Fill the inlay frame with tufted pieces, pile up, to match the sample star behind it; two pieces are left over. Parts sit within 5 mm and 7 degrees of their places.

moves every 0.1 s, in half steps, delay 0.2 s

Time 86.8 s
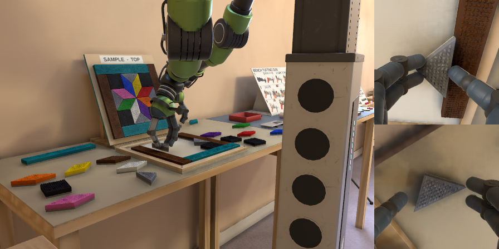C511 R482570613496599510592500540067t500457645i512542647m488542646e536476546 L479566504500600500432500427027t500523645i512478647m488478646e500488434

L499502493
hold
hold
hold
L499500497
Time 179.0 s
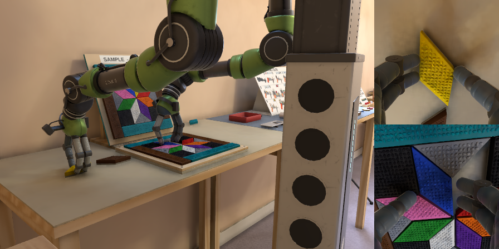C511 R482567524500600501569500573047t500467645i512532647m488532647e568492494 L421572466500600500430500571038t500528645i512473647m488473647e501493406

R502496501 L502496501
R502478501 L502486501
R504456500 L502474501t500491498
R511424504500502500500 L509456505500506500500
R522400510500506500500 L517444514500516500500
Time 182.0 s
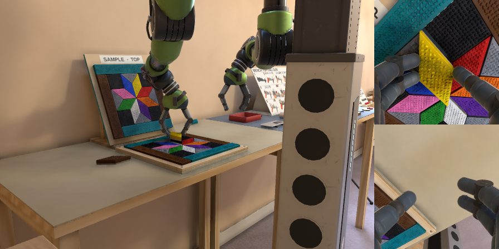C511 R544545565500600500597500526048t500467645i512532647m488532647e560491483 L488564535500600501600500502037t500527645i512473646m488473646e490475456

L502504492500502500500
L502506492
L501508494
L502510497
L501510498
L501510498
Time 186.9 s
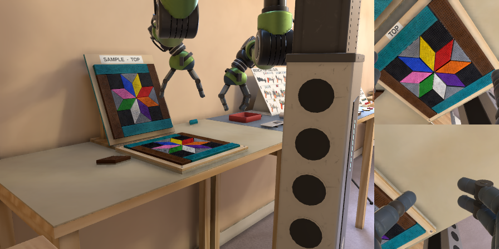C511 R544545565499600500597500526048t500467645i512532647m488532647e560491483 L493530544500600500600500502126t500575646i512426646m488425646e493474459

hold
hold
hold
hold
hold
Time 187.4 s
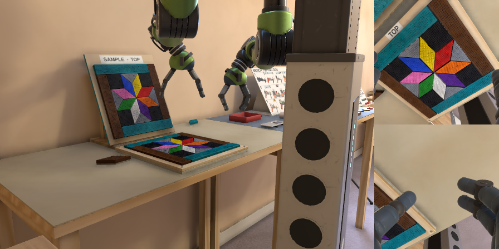C511 R544545565499600500597500526048t500467645i512532647m488532647e560491483 L493530545500600501600500502126t500575646i512426646m488425646e493474459

hold
hold
hold
hold
hold
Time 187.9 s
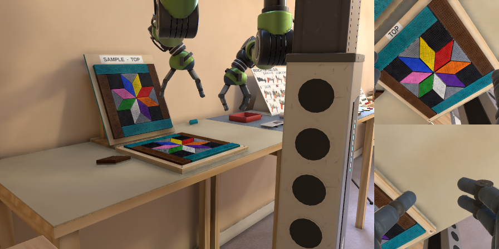C511 R544545565499600500597500526048t500467645i512532647m488532647e560491483 L493530545500600501600500502126t500575646i512426646m488425646e493474459

done
